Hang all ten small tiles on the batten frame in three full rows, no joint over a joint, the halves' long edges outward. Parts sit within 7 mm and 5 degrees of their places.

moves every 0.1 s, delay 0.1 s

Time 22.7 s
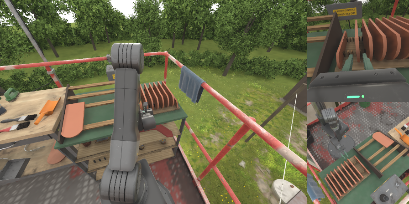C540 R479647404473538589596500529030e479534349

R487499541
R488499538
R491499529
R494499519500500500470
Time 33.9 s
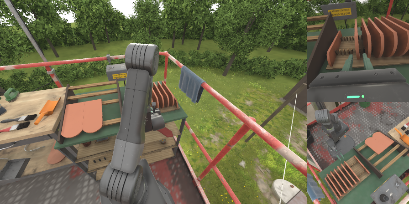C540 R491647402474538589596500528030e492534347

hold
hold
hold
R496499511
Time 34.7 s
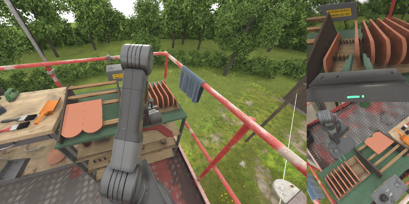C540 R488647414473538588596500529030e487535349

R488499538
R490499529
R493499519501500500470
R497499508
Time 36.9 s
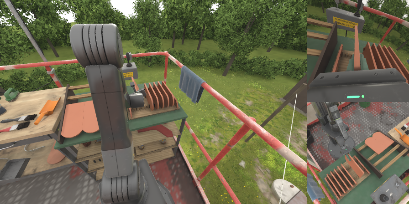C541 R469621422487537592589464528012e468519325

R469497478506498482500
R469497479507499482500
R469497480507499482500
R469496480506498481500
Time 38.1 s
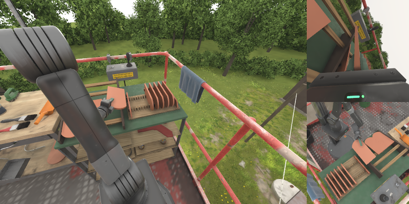C540 R429621396509520598531406516012e442519313

R472515483506498482500
R477519485507498482500
R484516490506499485500
R491510494504499490500
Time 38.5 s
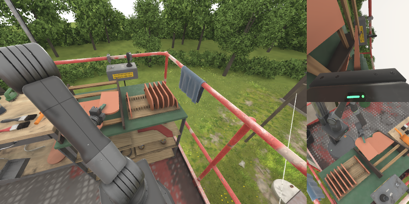C540 R418628389510511599505401510012e424528315

R497503496503500495500
R500499499503500498500
hold
R501497500
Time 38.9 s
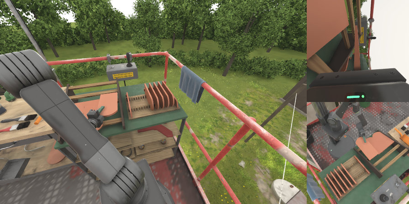C540 R416631388511509599498400509012e418532316

R501498499
R501501500502499500500
R501505501501498499500
R501509503
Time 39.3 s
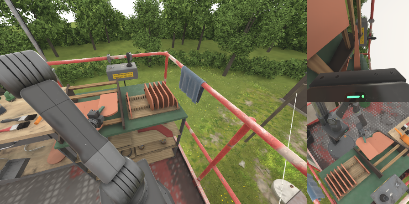C540 R416632388510509599498400509012e418533317

R501511503
R500511503503500500500
R500510502504500500500
R500508502
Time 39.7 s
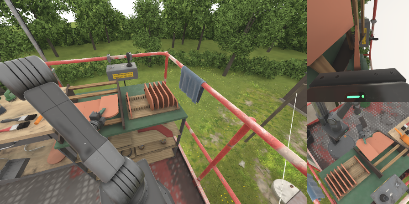C540 R416637390509509599498400509012e414537321

R500507502
R501504501
R501502500
R501502499
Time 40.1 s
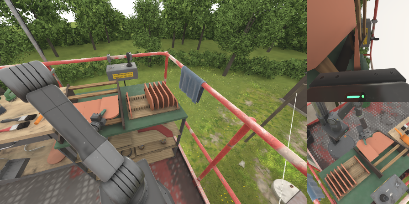C541 R416641390509508599498400509012e410542323

R501503499501500500540
R501501498501500500540
R502499498502500500540
R502499499502500500540
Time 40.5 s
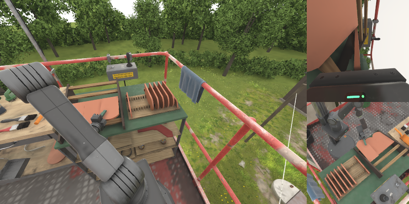C540 R415642390509509599498400509020e409543324

R501499499501500500540
R501498499500500500540
R501499499500500500540
R501499499499500500523
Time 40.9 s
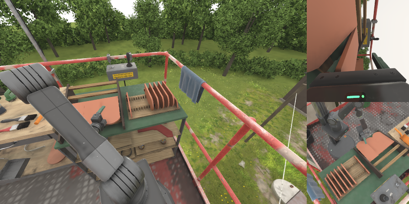C540 R416642390509507599498400507098e408544324

hold
hold
hold
R503502487
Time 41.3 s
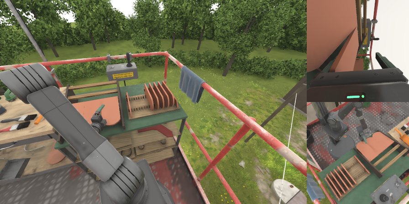C540 R416642390509507599498400507110e408544324

R504505475
R504508466
R505509464500500499500
R504511467
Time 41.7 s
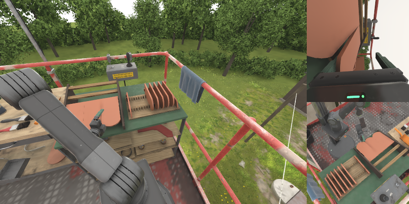C540 R417645380509507599498400508110e403546320

R504513471
R507511469
R510505469499501501500
R511493482498501504500
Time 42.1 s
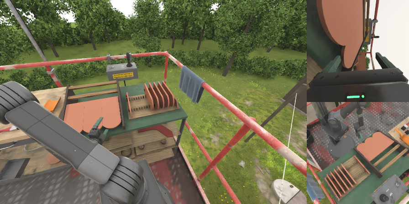C540 R419650366509507599497400507110e393554313

R512481499496501507460
R515476508495503512460
R516477509494503516460
R516480510493503517500
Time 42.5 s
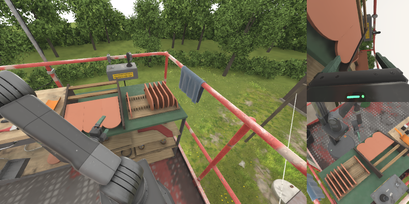C540 R424643366510514598512402513110e401544309

R518483511493503518460
R519487511493503518460
R519490511494503517460
R520493512494503517500
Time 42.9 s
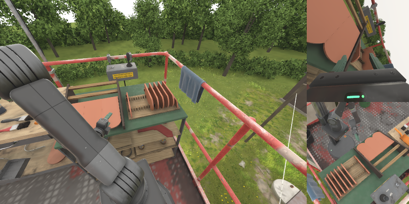C540 R431636371509527596538410522060e421527309

R521497513493503518500
R521501513493503518500
R521504512493503517500
R520507512493503517500
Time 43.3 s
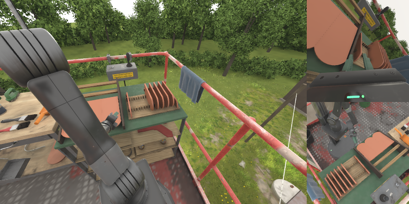C540 R440636376504538592561426528030e437520310

R520510512493503517500
R520514512493504517500
R519517512493504517500
R518520512494503517500
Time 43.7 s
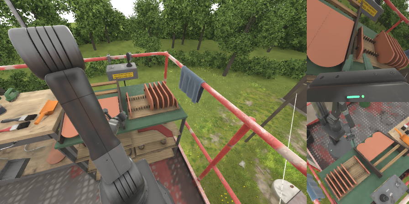C540 R448641382498548588579447531030e445519316

R517523511494503518500
R516527510493503518500
R515529509493503518500
R512530508494503517500
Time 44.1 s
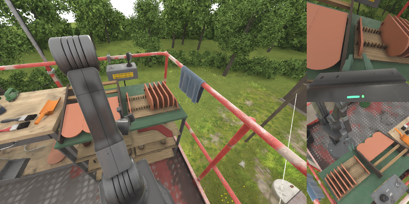C540 R456652387488555583591473532030e447526332

R510530506494503517500
R507524504495503514500
R504515502496502510500
R501506500498501505500
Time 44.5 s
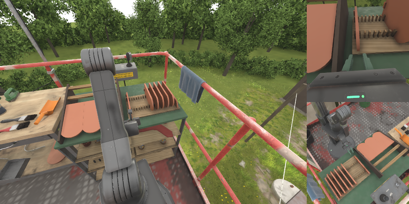C541 R459663389478558578596497529030e452539351

hold
hold
R497500508
R494500519
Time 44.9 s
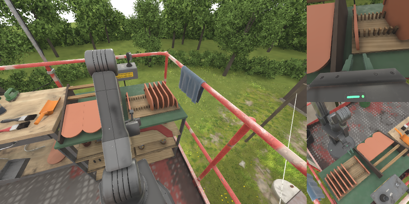C540 R460664390477558578596500528030e454540353

R492499527
R491499530
R491499531
R491499528
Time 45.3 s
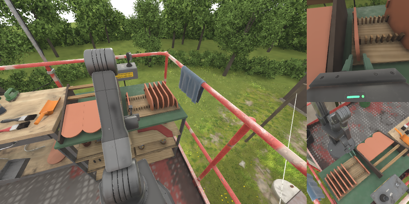C540 R456665402477558578596500528030e454539352

R493499521
R495499514
R498499507
hold
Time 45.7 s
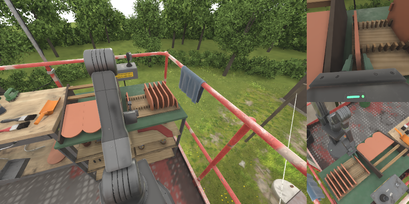C541 R453664411477558578596500528030e453540352

hold
R500499498501499500470
R500499499
R500499500500500500500
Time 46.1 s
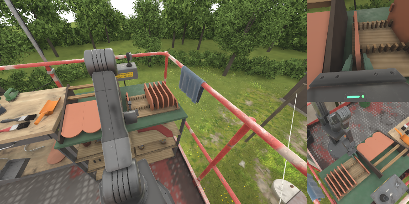C540 R453664411477558578596500529030e453540353

hold
hold
hold
hold
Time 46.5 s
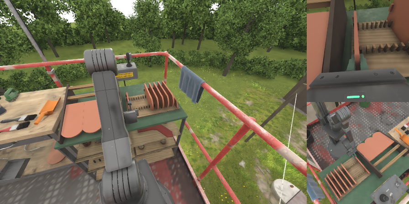C541 R453664411477558578596500528012e453540353

hold
R499493498
R499485498
R499471499
R499460500504499500500
R498454499505499497500
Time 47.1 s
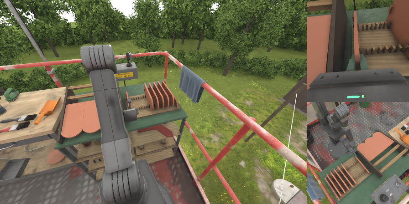C541 R454659411478560577596500528012e455534346

R498453499505500493500
R497455499506500490500
R496460499506500488500
R494464499506500487500
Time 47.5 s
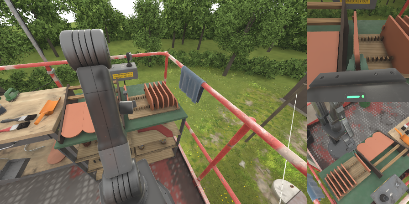C540 R453640411483558580595488529012e458521327

R492468498506499487500
R491472497506499487500
R490478497505500485500
R489485497506500483500
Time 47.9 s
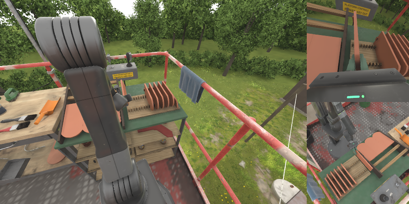C540 R450628410494555583591468528012e462515313

R488491497506499483500
R488494497507499482500
R489495497507499482500
R488496496506499482500
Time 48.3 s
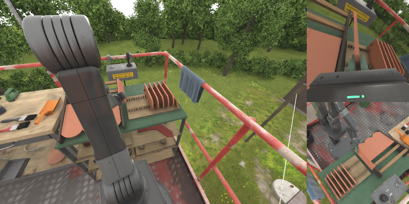C540 R445624409508549587579444524012e458515312

R489497496506499483500
R489497496507500483500
R489496497507500482500
R488496497507499482500
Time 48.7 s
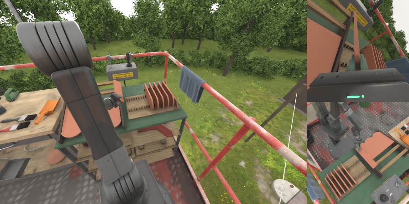C540 R440623408519538591561423519012e450518315

R489496496507499483500
R489496496506500483500
R488496496506500482500
R488497496507499482500
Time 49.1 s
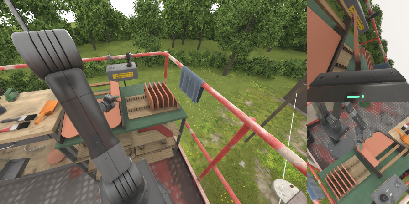C540 R435622407527524593537408513012e441522319

R489502496507499482500
R491508497506500483500
R494509498505500486500
R496507498505500489500
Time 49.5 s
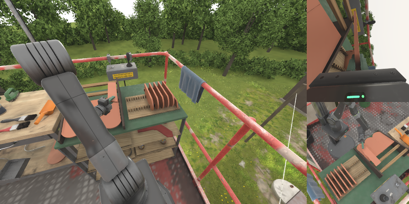C540 R430624406531509595511401506012e430529324

R499503498504500494500
hold
R501499499502500500500
hold
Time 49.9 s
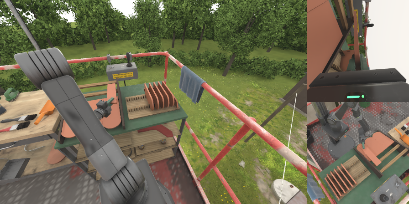C541 R429626405532502595500400502012e425534328

hold
R501500500
R501504501502501501500
R500509503
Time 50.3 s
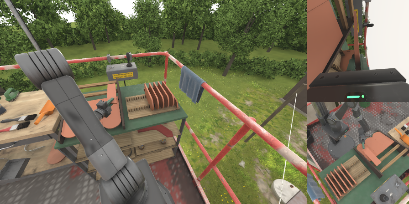C540 R429626405532501595499400502012e424534328

R500512503
R501512503501500500500
R502510502
R502507502
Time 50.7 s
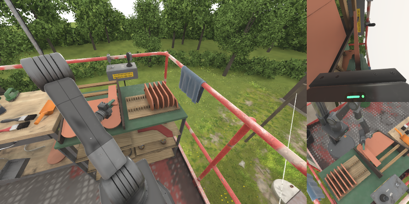C540 R429632407532501595499400502012e421539332

R503504502
R503503500
R502503498500500500540
R501502497500500500540
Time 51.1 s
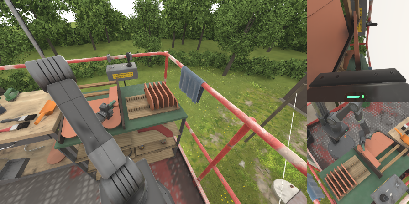C541 R430635408533502595499400502012e420541334

R501500498501500500540
R501500499502500500540
R501500499501500500540
R501500499500500500540
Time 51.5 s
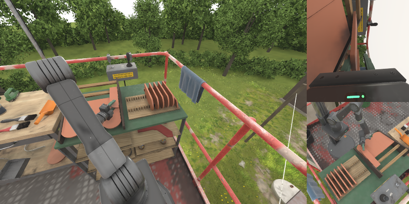C540 R430636407533501595499400502046e419542335

R501499499500500501540
R501499499500500501525
R501499499500500500500
hold
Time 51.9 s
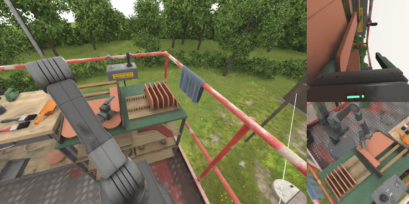C540 R430636407532501595500400502110e419542335

hold
R503501492
R505503485
R506504480
R507504479
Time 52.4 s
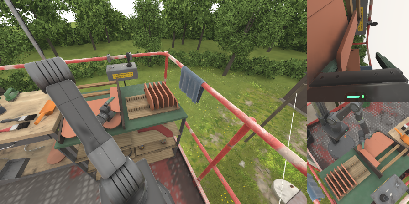C541 R431637404532501595500400501110e418543334

R506504480
R506504481
R507504479
R510502477
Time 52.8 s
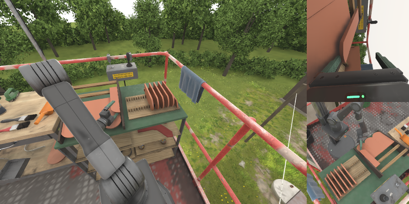C540 R433639396532501595500400501110e414544332

R517497483499500503500
R525492491498500507460
R534489496497501511460
R539490497497500514460
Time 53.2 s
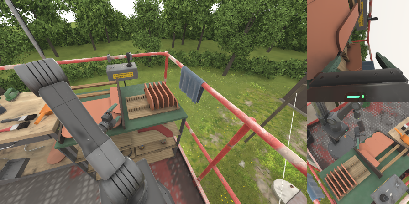C540 R440638389532504595504400503110e416541330

R543492499496500516500
R545494500496500516460
R548496502496500516460
R549499503496500516460
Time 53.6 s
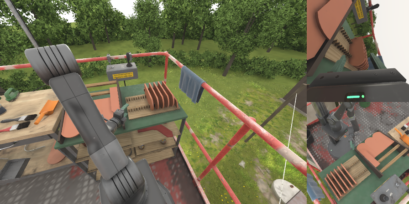C540 R458634389529517594527404509070e433531330

R551501504496500516500
R551502506496500515500
R551504507496500515500
R550506508496500515500
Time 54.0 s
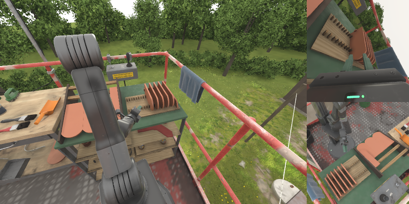C540 R479635391524529593548414515030e453525333

R549507509497500515500
R549508510497499515500
R549509512496499515500
R548510513496500514500
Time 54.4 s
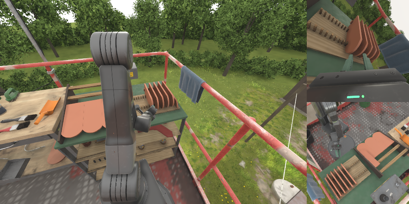C540 R501638395515539591567428519030e476524336

R547512513497500514500
R546514514497500515500
R545515514496499515500
R543516515496499515500
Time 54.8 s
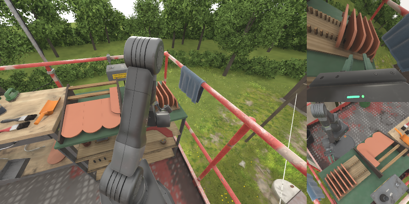C540 R522644402505546589581446523030e497528337

R542518516496500516500
R540519517496500516500
R537521517496499516500
R533521518496499516500
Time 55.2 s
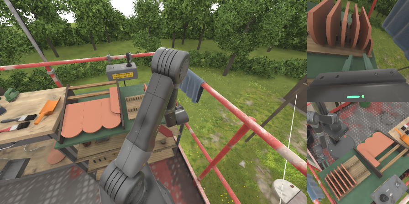C540 R541652409493551586591468526030e517537339

R528521518496500516500
R523520516497500515500
R516515512498500512500
R509509507498500508500
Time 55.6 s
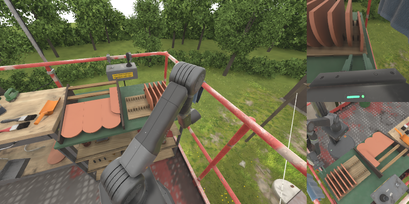C540 R554661417480553582596492528030e533550341

R502503502499500504500
hold
R499499500
R499499500500500500500
